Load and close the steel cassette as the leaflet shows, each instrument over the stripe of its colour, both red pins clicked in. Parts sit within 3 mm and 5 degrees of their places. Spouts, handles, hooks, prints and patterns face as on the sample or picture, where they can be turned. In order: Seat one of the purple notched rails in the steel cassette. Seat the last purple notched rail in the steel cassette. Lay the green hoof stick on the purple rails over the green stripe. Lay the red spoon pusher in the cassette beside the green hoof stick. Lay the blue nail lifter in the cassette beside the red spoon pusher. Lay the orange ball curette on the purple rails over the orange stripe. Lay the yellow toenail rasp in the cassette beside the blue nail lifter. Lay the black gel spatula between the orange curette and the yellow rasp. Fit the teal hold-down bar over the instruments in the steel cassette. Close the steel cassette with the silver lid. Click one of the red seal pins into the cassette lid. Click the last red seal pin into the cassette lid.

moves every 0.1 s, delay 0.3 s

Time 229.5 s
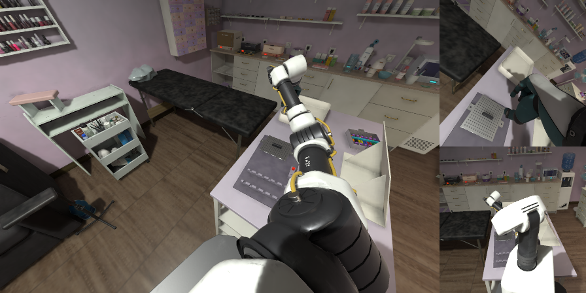C546 R586601421500600498558501581016t515525625i515568625m506543574r490540566l478539560e570583325 E460545

R509566490
R508565491
R507562492501500500500
R505554493
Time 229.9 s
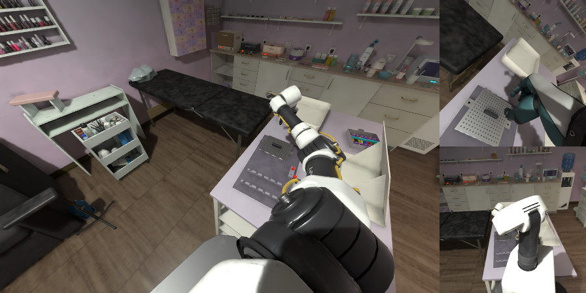C545 R592633420501600499559501581016t515525625i515568625m506543574r490540566l478539560e575591318 E460545

R502538495501500500500
R500522497
R500509497
hold
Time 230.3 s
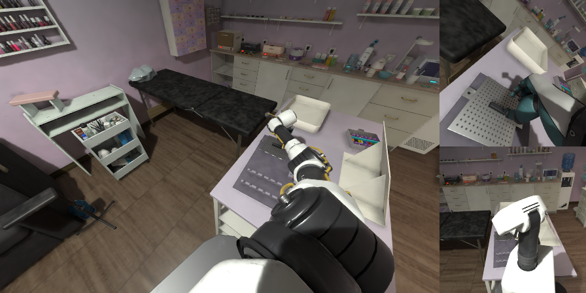C545 R595659417500600499559500580016t515525625i515568625m506543574r490540566l478539560e569601316 E460545

hold
R499497498
hold
hold
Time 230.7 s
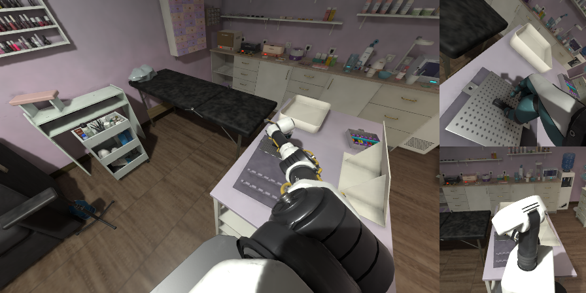C546 R596666417500600500559500581016t515525625i515568625m506543574r490540566l478539560e564603318 E460545

hold
hold
R499497497
hold
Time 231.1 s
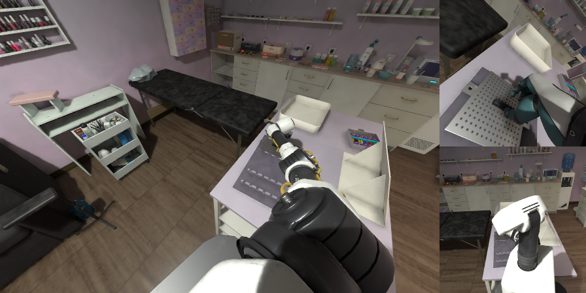C545 R596666417500600500559500581016t515525625i515568625m506543574r490540566l478539560e564603318 E460545

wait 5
R499496497
hold
hold
hold
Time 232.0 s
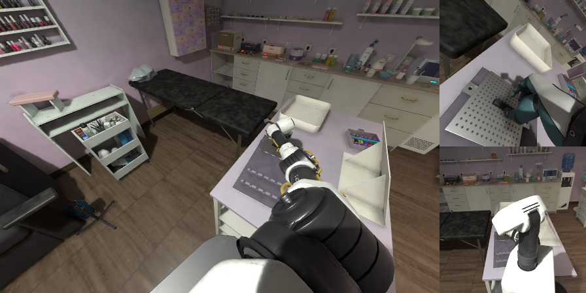C545 R596666417500600500559500581016t515525625i515568625m506543574r490540566l478539560e564603318 E460545

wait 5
R500502496503501502500
R500507494506501505500
R499513494506501505500
R499517495505500504500t500506500i499496500
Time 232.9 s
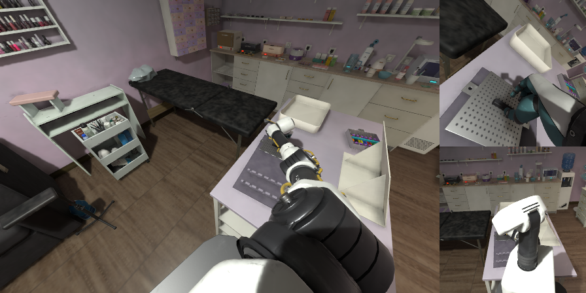C545 R596666417500600500559500580016t515525625i515568625m506543574r490540566l478539560e565603317 E460545

R498515496503500503500
R498510497t500506500i500496500
Rt500505500i500495500
Rt500505500
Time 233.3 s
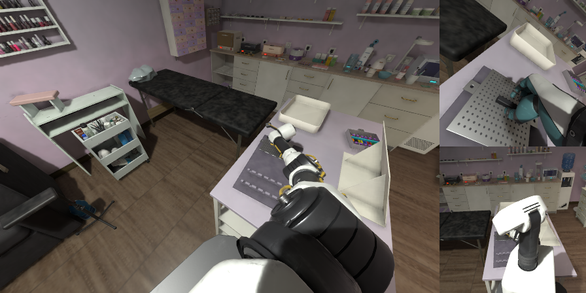C545 R596673416494599508560498580012t515528625i515567625m507543574r490540566l478539560e567605314 E460545

Rt500505500i501495500
Rt500500499i501495500
Ri500497500
R500495498t501508498i501494498m500500499r500500499l501500499
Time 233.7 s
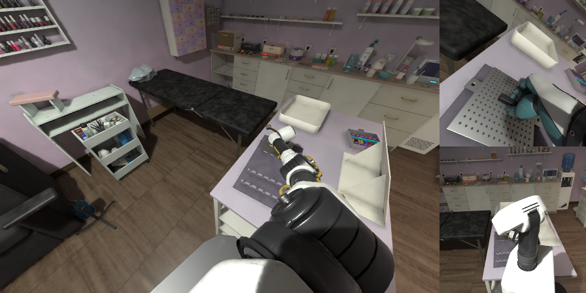C545 R596675416493599508560498580004t515533625i515561625m507543574r490540566l478539560e565606315 E460545

R499489497t502516496i502489496m500500497r500500497l501500497
R498482500t502521494i503485494
R498476504t501518494m500500497r500500497l501500497
R495469510500497500500t501518494i502483494m500500497r500500497l501500498
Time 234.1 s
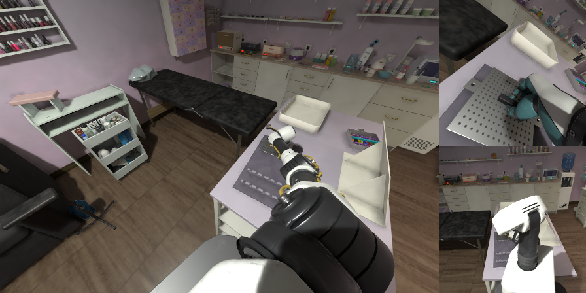C545 R596674416493599508560498580003t515534624i516559625m507543574r490540565l479539559e565606315 E460545

R492459515499494500500t502517494i502483493m500500497l501500498
R488451516498490500500m500500497r500500497l500500498
R484448513496485501500
R480447510495481501500m500500497r500501497l500500498
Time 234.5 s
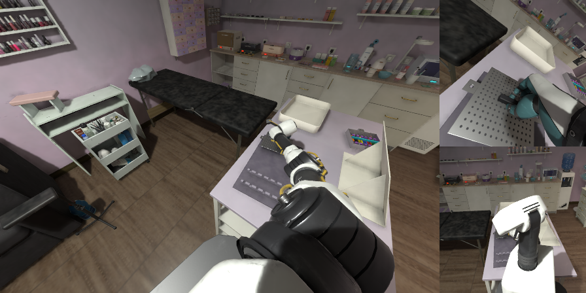C545 R595665419493599508558498581000t514536624i516560626m507543570r490540561l479539556e568603315 E460545

R477448506495478501500
R475451503495476500500m500500497r500501498l500501498
R475454500496475500500
R473456497496475500500
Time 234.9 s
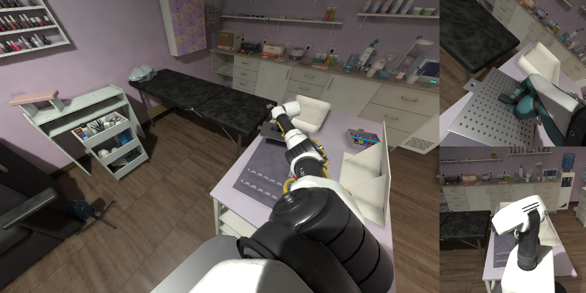C546 R588645425491600500539503592000t515536624i516559625m507544566r490540559l479540553e567594321 E460545

R473458495496475499500m500501498r500501499l500501499
R472460493497475499500
R471462491498475499500
R470463490499475499500r499501499
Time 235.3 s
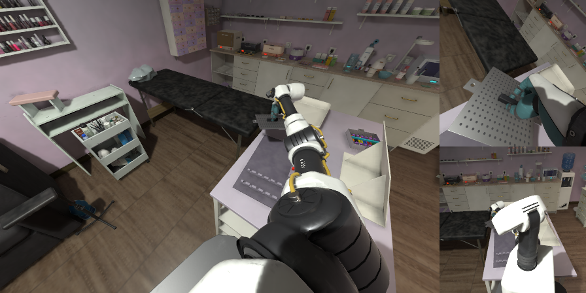C546 R578628426493599491505510599000t515536624i516559625m507544564r490541557l478541552e565586326 E460545

R469463489500475500500
R469465487500475501500
R469467485501475502500
R467468484502475503500
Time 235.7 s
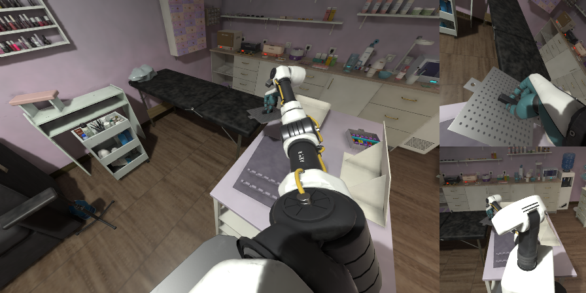C546 R566613424498599487469512594001t515536624i516559625m507545563r490542556l478541551e560580331 E460545

R467470483502475504500
R468475482502477506500
R468480482502478507500
R474488484502482506500
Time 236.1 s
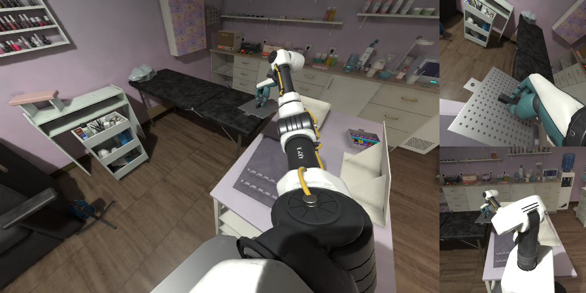C546 R555602420501599488441510580001t515536624i516559625m507545563r490542556l478541551e557576333 E460545

R481495487501487504500
R490499490500493502500
hold
R500498497500500501500
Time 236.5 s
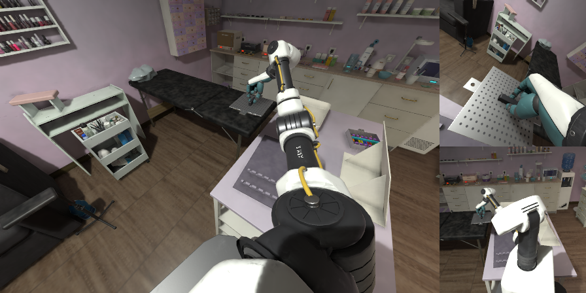C546 R542594415496600491419502558001t515536624i516559625m507545563r490542556l478541551e556575334 E460545

hold
hold
hold
hold
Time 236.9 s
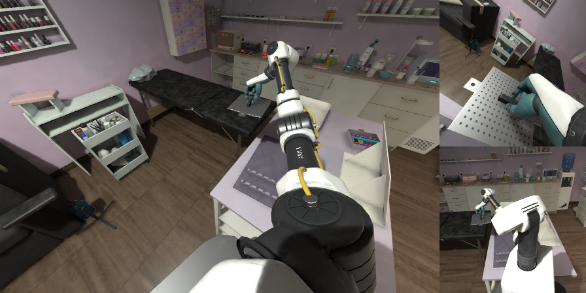C546 R540595413495599491415500553001t515536624i516559625m507545563r490542556l478541551e557576333 E460545

hold
R500498496
hold
hold
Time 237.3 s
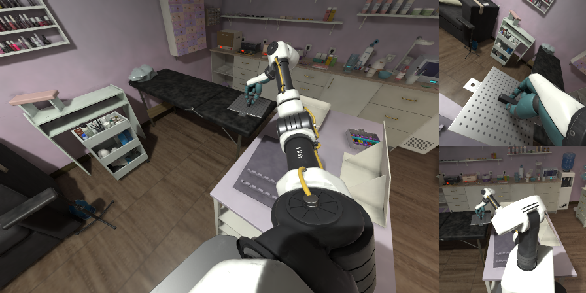C546 R540595413495599491415500553001t515536624i516559625m507545563r490542556l478541551e557576333 E460545

hold
Rt504517494r500501500
B498499500
B494498501
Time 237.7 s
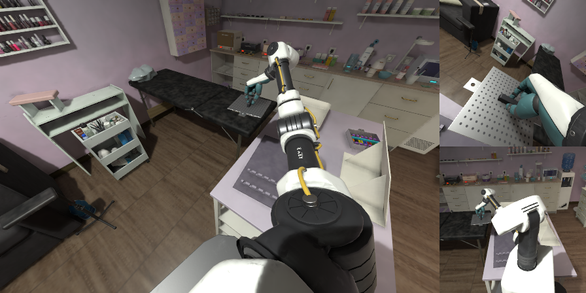C546 R540595413494599491415500553001t515536624i516559625m507545563r490542556l478541551e557576333 E460545

B489497501
B485496502
B481495502
R500497496 B477494503
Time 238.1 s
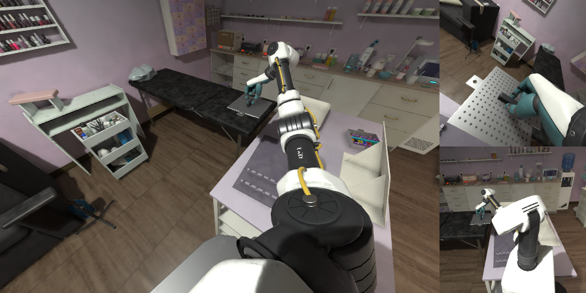C546 R540595413495599491415500553001t517536625i516559625m507545563r490543556l478541551e558576332 E460545

B473492503
Rt501517494 B469491503
B465490504
B462490505
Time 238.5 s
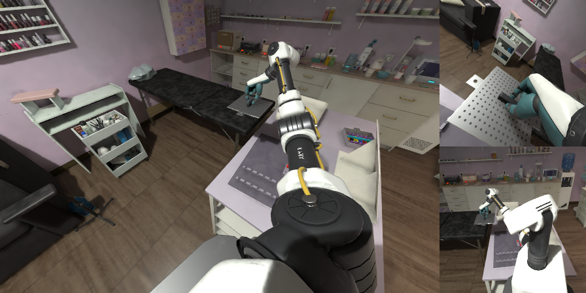C546 R540595413495599491415500553001t517536625i516559625m507545563r490543556l478541551e557576333 E460545

B459488505
B456487505
B453487505
B451486505
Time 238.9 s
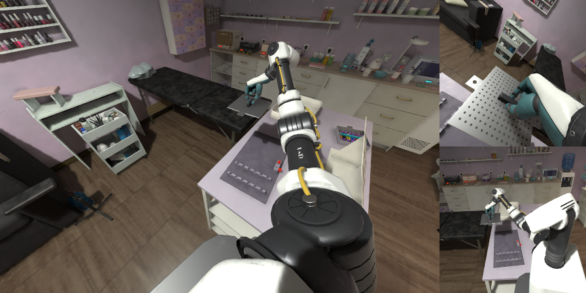C546 R540595413494599491415500553001t516536625i516559625m507545563r490543556l478541551e556576334 E460545

B449485506
B447485506
B445485506
B444484506
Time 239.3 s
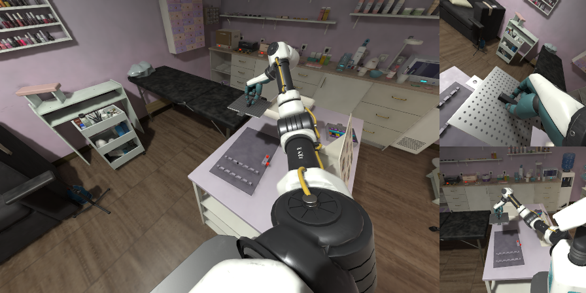C546 R540595413495599491415500553001t516536625i516559625m507545563r490543556l478541551e558576332 E460545

B442483507
B442483507
B441484507
B442484506
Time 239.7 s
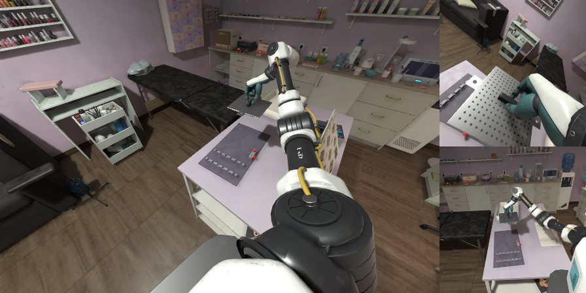C546 R540595413495599491415500553001t516536625i516559625m507545563r490543556l478541551e555576335 E460545

B443484506
B443483507
B443484507
B444484506
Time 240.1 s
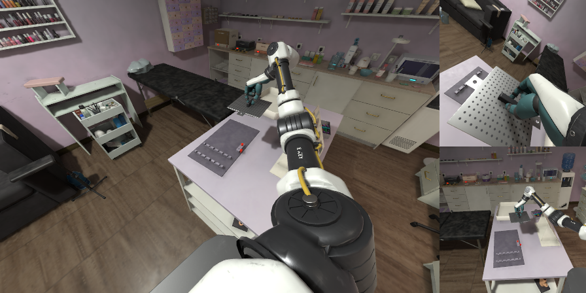C545 R540595413494599491415500553001t516536625i516559625m507545563r490543556l478541551e555576335 E460545

Rt500517494 B446485506
B449485506
B451486506
B453486505
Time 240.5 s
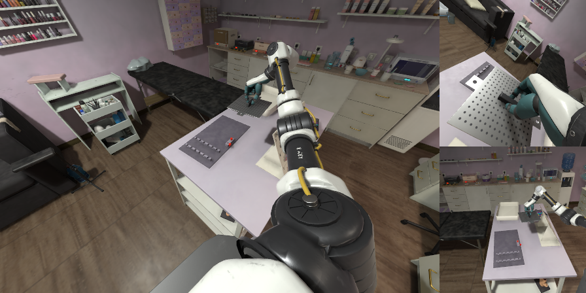C546 R540595413494599491415500553001t516536625i516559625m507545563r490543556l478541551e555576335 E460545

B456488505
B458488505
B462489505
B465490504
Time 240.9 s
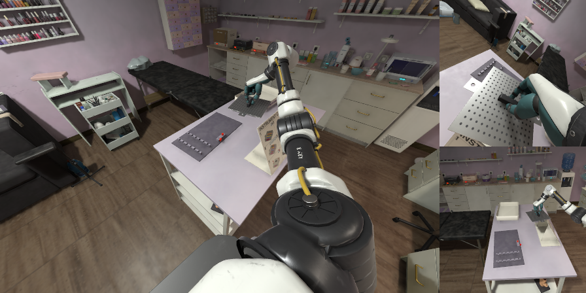C545 R539595413494599491415500553001t515536624i516559625m507545563r490543556l478541551e557576333 E460545

B469492503
B473492503
B477493503
B481495503
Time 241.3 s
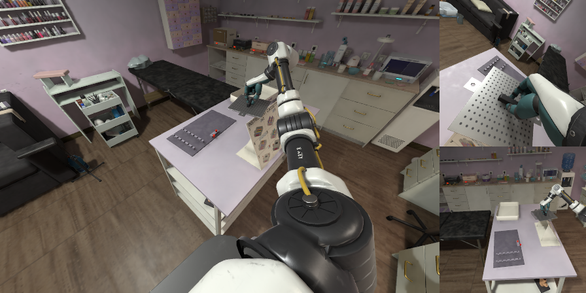C545 R539595413494599491415500553001t515536624i516559625m507545563r490543556l478541551e555576334 E460545

B485496502
B489497501
B493498500
hold
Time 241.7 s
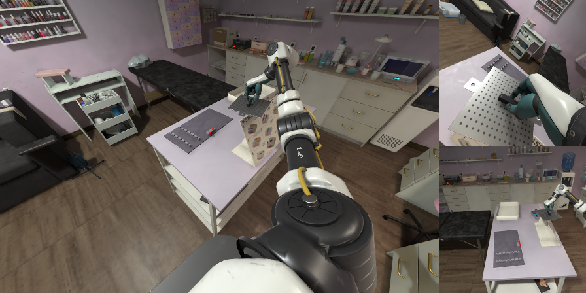C545 R539595413494599491415500553001t515536624i516559625m507545563r490543556l478541551e557577333 E460545

B500498500
B500495501
Rt503517494 B500492501
B500489500
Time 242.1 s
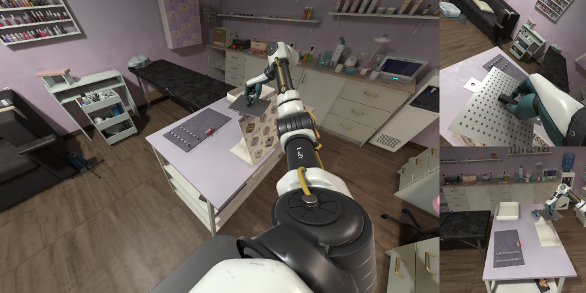C545 R539595413494599491415500553001t515536624i516559625m507545563r490543556l478541551e557577333 E460545

B500486500
B500482500
B500479500
B500477500
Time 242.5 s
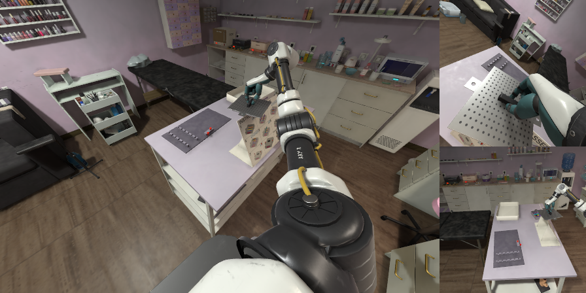C545 R540595413495599491415500553001t515536625i516559625m507545563r490543556l478541551e557576333 E460545

B500474501
B500472501
B500469500
B500467500
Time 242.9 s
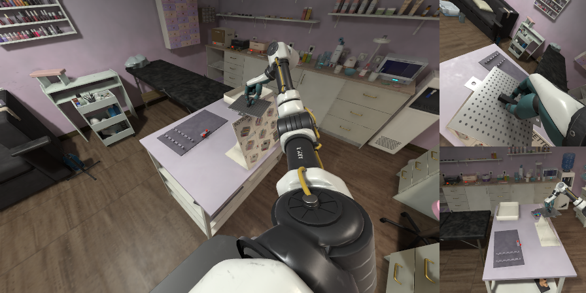C546 R540595413494599491415500553001t515536625i516559625m507545563r490543556l478541551e556576332 E460545

B500463501
B500462501
B500460500
B500458500
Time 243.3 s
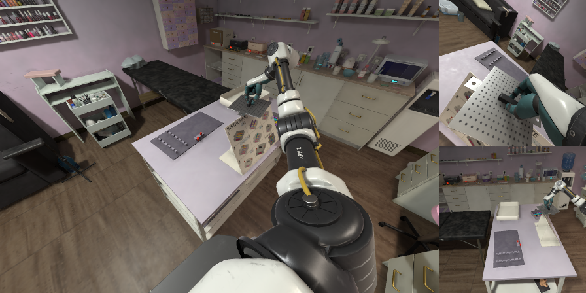C545 R540595413495599491415500553001t515536625i516559625m507545563r490543556l478541551e556576332 E460545

B500456501
B500455501
B500454501
B500452501
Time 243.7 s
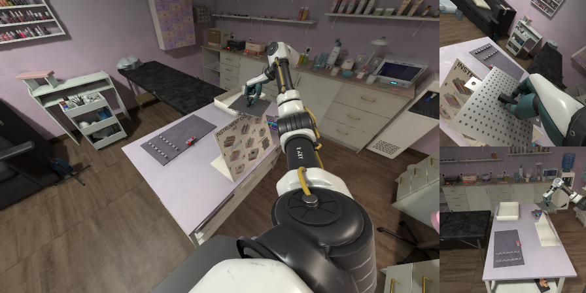C546 R540595413495599491415500553001t515536625i516559625m507545563r490543556l478541551e557576333 E460545

B500452501
B500451500
B500450500
B500450501
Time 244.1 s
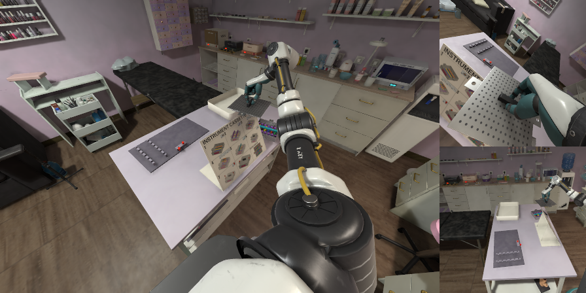C546 R540595413495599491415500553001t515536625i516559625m507545563r490543556l478541551e555576331 E460545

B500450501
B500449501
B500450501
B500451501
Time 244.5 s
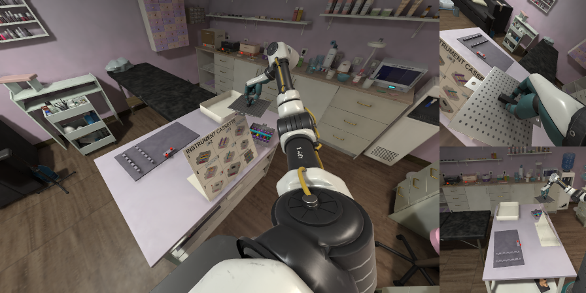C546 R540595413494599491415500553001t515536625i516559625m507545563r490543556l478541551e555576331 E460545

B500451500
B500452500
B500453501
B500455501
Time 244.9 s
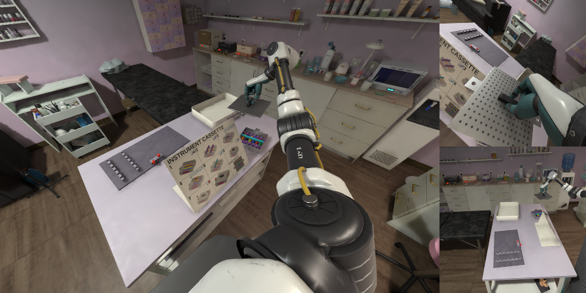C546 R539595413494599491415500553001t515536625i516559625m507545563r490543556l478541551e555576331 E460545

B500456501
B500457500
B500460500
B500461501
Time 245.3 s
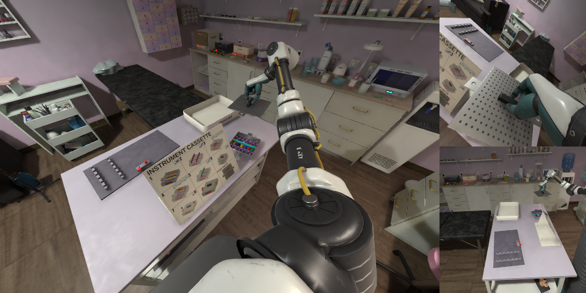C546 R539595413494599491415500553001t515536625i516559625m507545563r490543556l478541551e555576331 E460545

B500464501
B500466500
B500468500
B500470501
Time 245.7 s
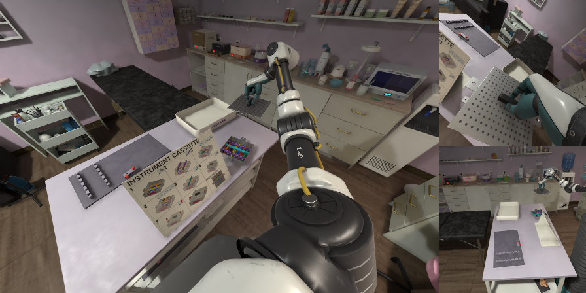C546 R539595413494599491415500553001t515536625i516559625m507545563r490543556l478541551e556576331 E460545

B500473501
B500476500
B500479500
B500482500
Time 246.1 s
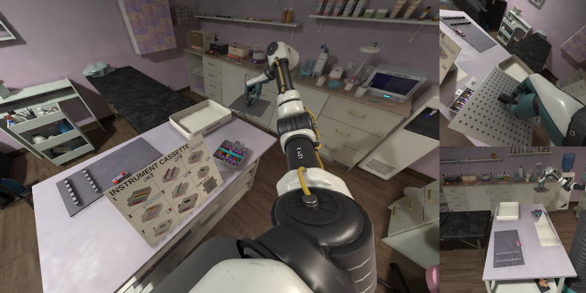C546 R539595413495599491415500553001t515536625i516559625m507545563r490543556l478541551e557577333 E460545

B500485500
B500488500
B500491500
B500494500
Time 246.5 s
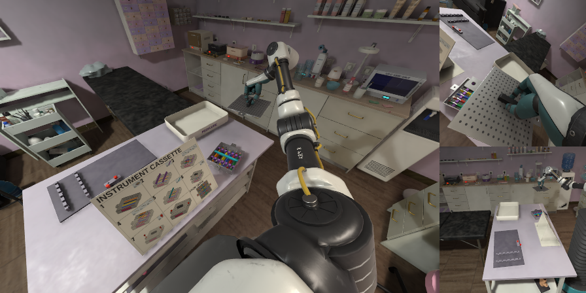C546 R539595413494599491415500553001t515536625i516559625m507545563r490543556l478541551e556577332 E460545

hold
hold
hold
R497503496
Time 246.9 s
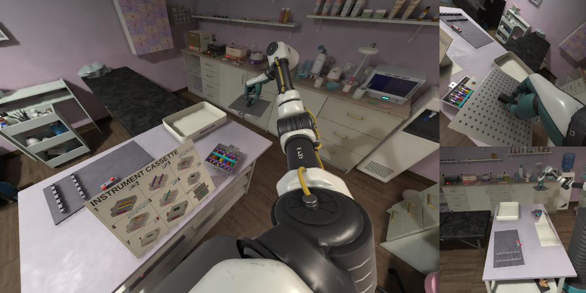C546 R539595413494599491415500553001t515536625i516559625m507545563r490543556l478541551e557577332 E460545

R494512496
R488524496
R483534495
R479543494
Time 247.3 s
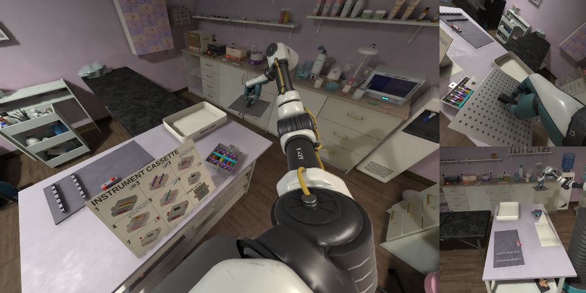C545 R539596413495599491415500553001t515536625i516559625m507545563r490543556l478541551e558577333 E460545

R478546494
R478547494
R479547495
R480548495
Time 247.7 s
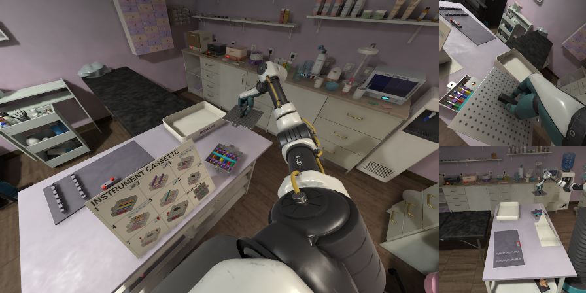C546 R533610412495599491415500553001t515536625i516559625m507545563r490543556l478541551e560585329 E460545

R481548495
R482549495
R482549495
R484546496
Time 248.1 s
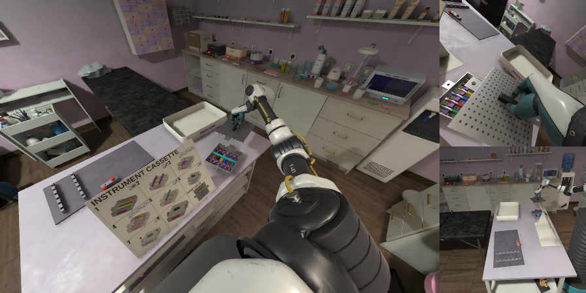C546 R523633411495599491415500553001t515536625i516559625m507545563r490543556l478541551e557595326 E460545

R487541496
R491530497
R494518497
R498506498
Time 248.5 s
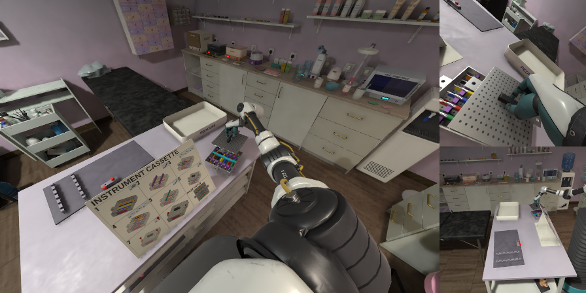C546 R516654410494599490415500553001t515536625i516559625m507545563r490543556l478541551e550603324 E460545

hold
hold
hold
hold
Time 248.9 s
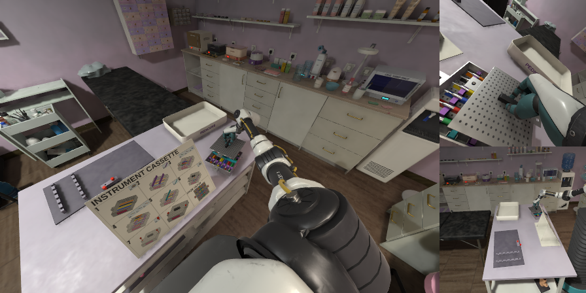C546 R514662409494599491415500553001t515536625i516559625m507545563r490543556l478541551e545605324 E460545

hold
hold
hold
hold
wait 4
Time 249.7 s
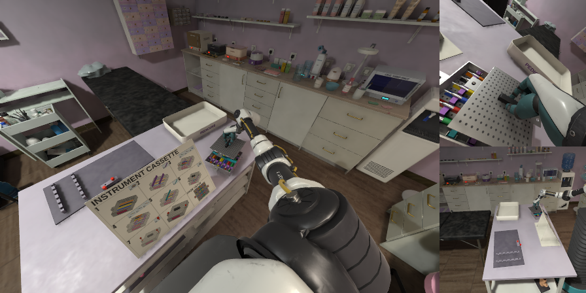C546 R514662409494599491415500553001t515536625i516559625m507545563r490543556l478541551e545605324 E460545

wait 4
R498497493
R496498487501500500500
R495499481
R493499479
R492499478500499500500
R492499478
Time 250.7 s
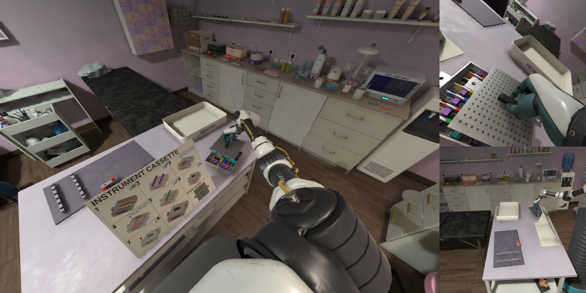C546 R514662407495599491415500553001t515536625i516559625m507545563r490543556l478541551e547607321 E460545

R493499478
R493500478
R494503481501499500500
R495507485
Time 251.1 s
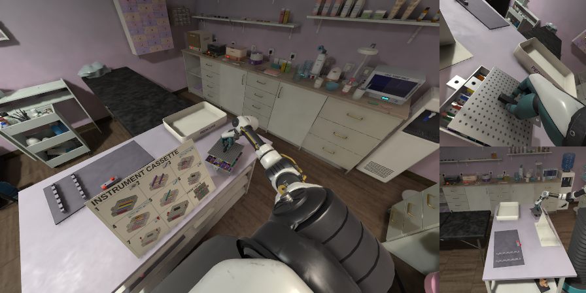C545 R511663399495600492415500552001t515536625i516559625m507545563r490543556l478541551e554612315 E460545

R496508490500500500500
R498507494
R499502498
hold
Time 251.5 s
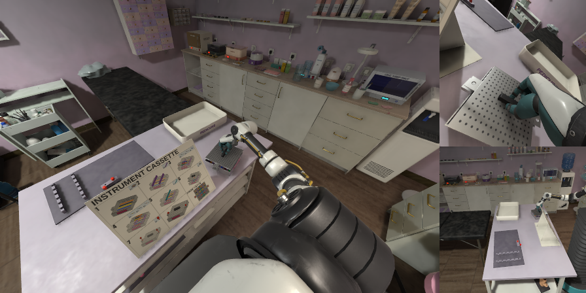C545 R508665393495600493414500552001t515536625i516559625m507545563r490543556l478541551e559615310 E460545

hold
hold
hold
hold
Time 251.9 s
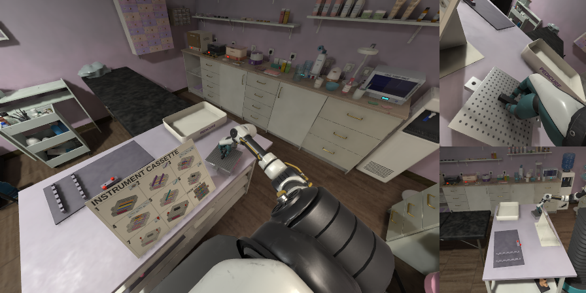C546 R508668391495600492415500552001t515536625i516559625m507545563r490543556l478541551e559616309 E460545

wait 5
R500498499
hold
R499498499
hold
hold
Rt501516494i503482493
R500498499t500508497i501491497
Rt501500500i501500500
Rt500498500i500502500
Rt500496500i499504500
Rt500493500i499506500m500500502r500499502l500499501
Rm500497504r500500504l500499504
